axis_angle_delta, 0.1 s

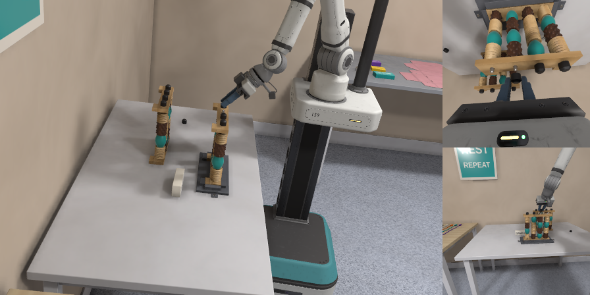R 363 -392 279, 6 -67 -74, 100 9 0, 22. Base. Camera 1951 -324 916, -89 -3 -46, -10 99 12

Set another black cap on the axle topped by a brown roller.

position: 0.0 0.0 -0.9; gripper: 0.0
